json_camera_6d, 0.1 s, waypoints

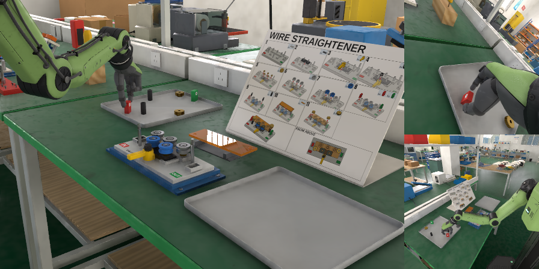R -227 -103 1345, 0 94 35, 22 -34 91, 22, tips 15 21 124, 15 73 125, 6 44 74, -10 40 66. Base. Camera 423, 1 -94 -35
{"arm": {"position": [-0.227, -0.103, 1.345], "rotation": [-0.976, -0.078, 0.204, 0.219, -0.340, 0.915], "gripper": 0.022, "thumb": [0.015, 0.021, 0.124], "index": [0.015, 0.073, 0.125], "middle": [0.006, 0.044, 0.074], "ring": [-0.010, 0.040, 0.066]}, "base": [0.000, 0.000, 0.000]}

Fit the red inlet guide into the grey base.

{"arm": {"position": [-0.227, -0.100, 1.346], "rotation": [-0.976, -0.078, 0.204, 0.218, -0.341, 0.914], "gripper": 0.022, "thumb": [0.014, 0.021, 0.124], "index": [0.015, 0.072, 0.125], "middle": [0.006, 0.044, 0.074], "ring": [-0.010, 0.040, 0.065]}, "base": [0.000, 0.000, 0.001]}
